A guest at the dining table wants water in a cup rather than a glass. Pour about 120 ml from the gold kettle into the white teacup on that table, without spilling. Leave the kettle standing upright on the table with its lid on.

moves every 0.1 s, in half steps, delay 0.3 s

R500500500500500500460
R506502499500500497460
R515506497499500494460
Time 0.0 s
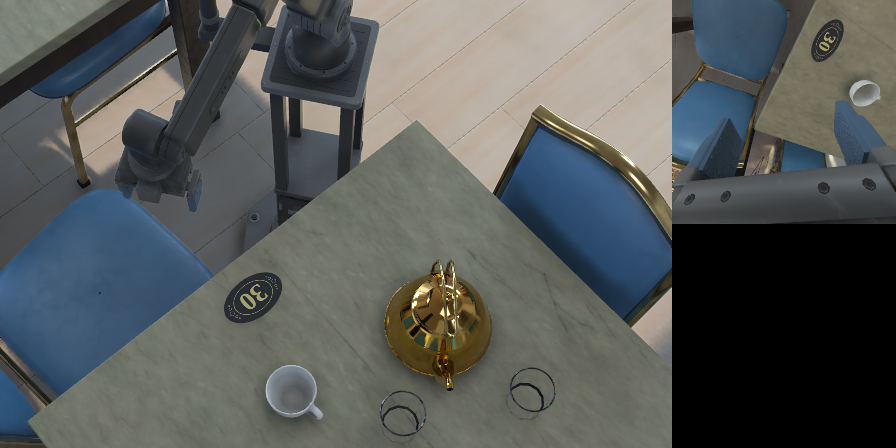C566 R449894439500600500598500478094

R532516492497500487500
R551524487498500480500
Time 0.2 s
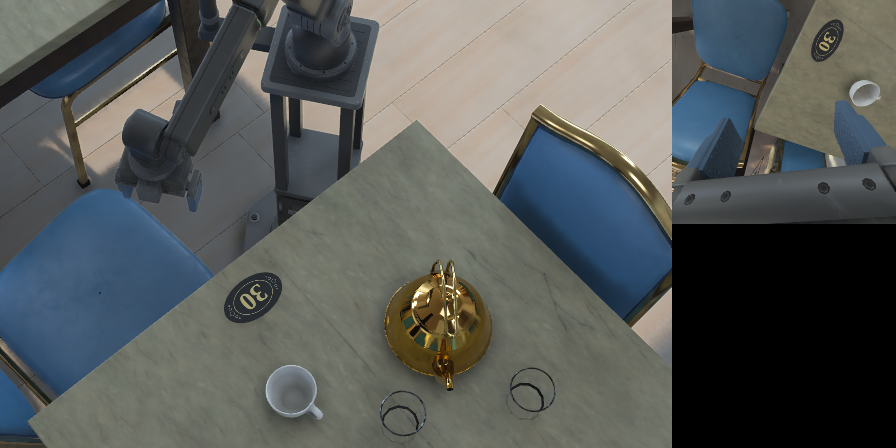C566 R449894439500600500598500478094

R573534479497498472460
R591542476495498465460
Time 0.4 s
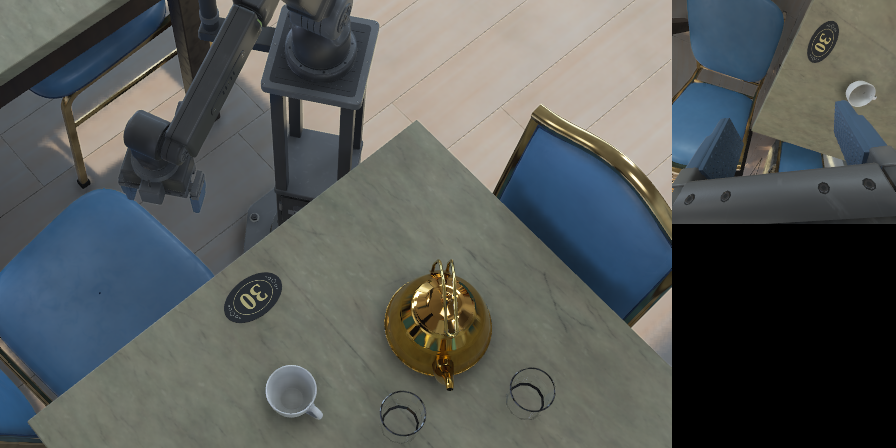C566 R451895439503600500597497478092

R602546472494498462460
R608548471494498462463
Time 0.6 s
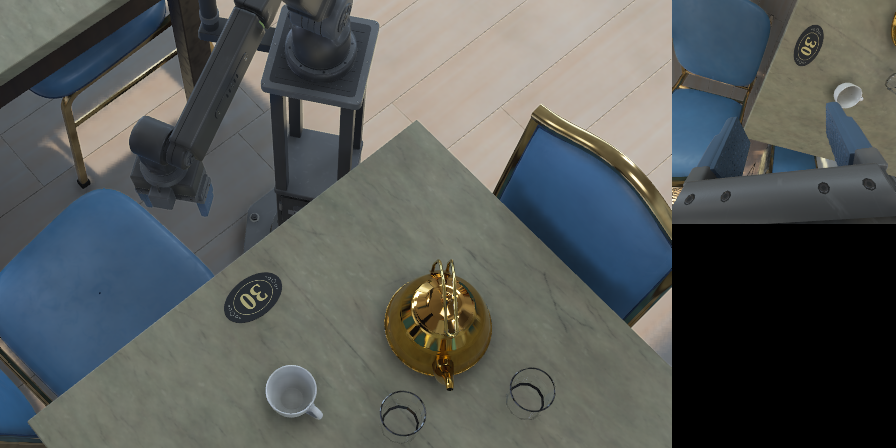C566 R457898437511599499597489478074

R608550471496498461500
R608550471496500461500
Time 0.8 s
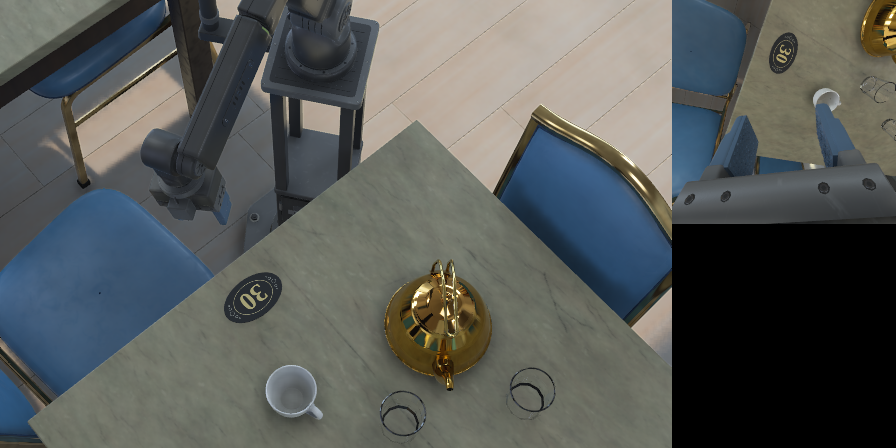C566 R467902435524597497595476479056

R608548471493500461500
R608550471493498461500
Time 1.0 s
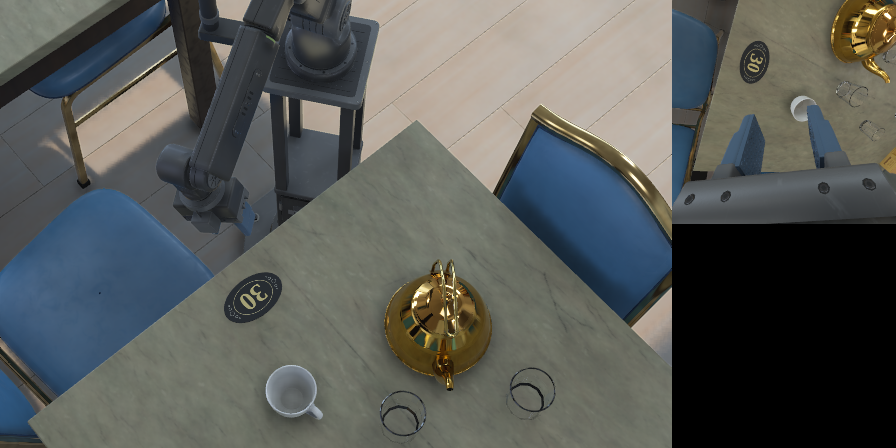C566 R479908431537593495591463481042

R608548471494498462500
R608548471496498461500
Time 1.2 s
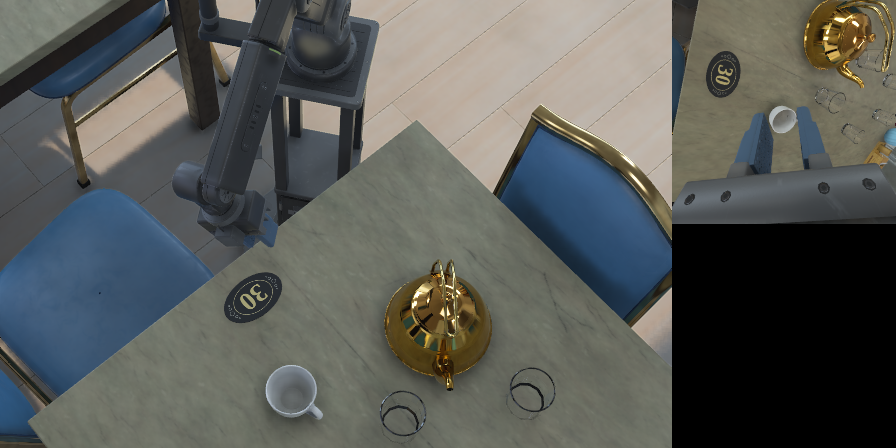C566 R490913428550587494585450481024

R607546473494500459500
R607546473494500457500
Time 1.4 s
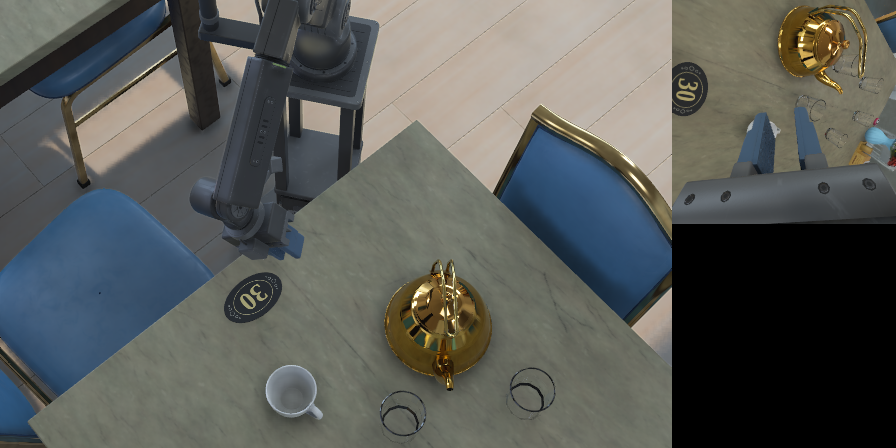C566 R501918425561579493577438483024

R608544471492498455500
R608542471492498453500
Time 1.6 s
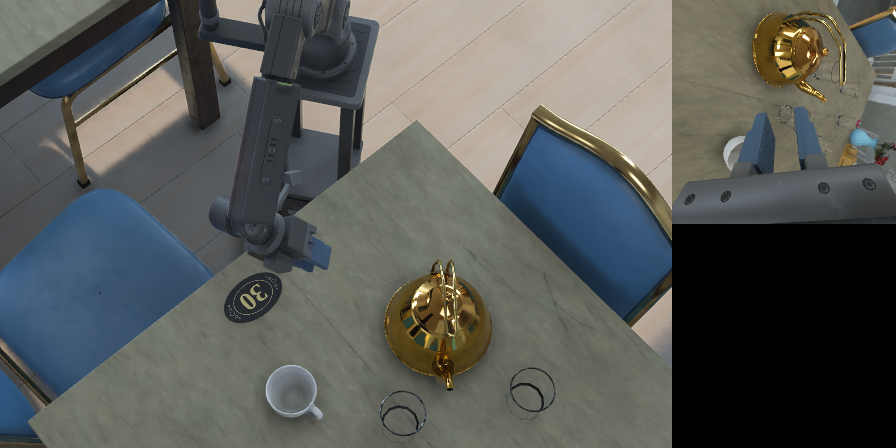C566 R513923422572569492567428485024

R605536474492498450500
R601530476493498445500
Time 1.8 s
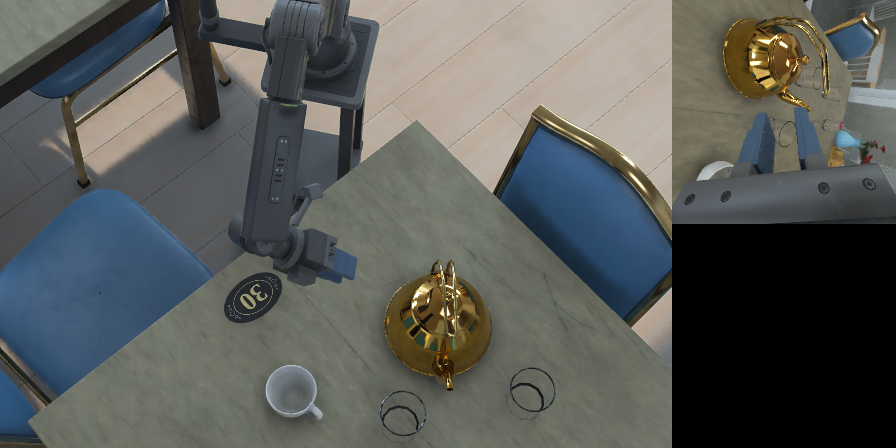C566 R524928420582557491555418486024

R586522479493498448500
R563512486492500455500
